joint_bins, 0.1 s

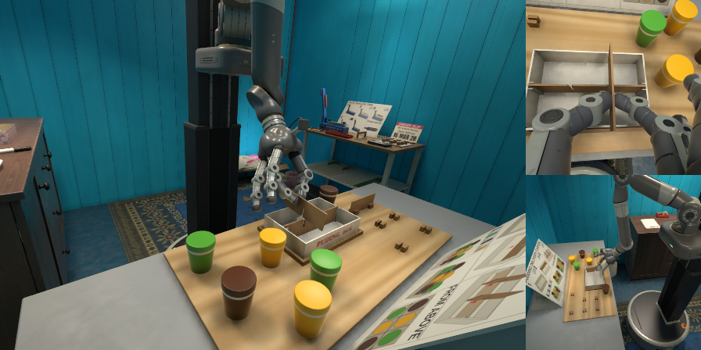R joints 28 62 8 130 160 63 -126, 539 -142 103, 65 -14 -74, -12 -99 9, 0, tips 0 -13 175, 30 95 176, 0 9 177, -30 94 176. Torso joints 924. Base. Camera 880 -559 341, -70 63 -34, 65 76 8

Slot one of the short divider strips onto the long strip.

127 130 128 126 128 129 128 0 128 128 128 128 128 128 128 128 128 128 128 128 128 128 128 128
